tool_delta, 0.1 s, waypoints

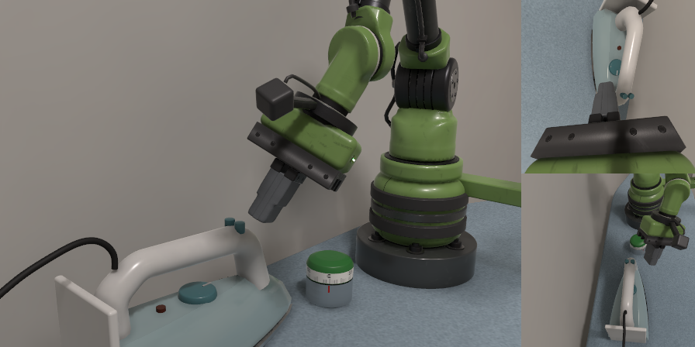R 5 167 515, -52 85 -12, -81 -44 40, 0. Camera 1221, 0 25 97, 100 0 0

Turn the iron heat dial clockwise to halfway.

R502494509473489503500
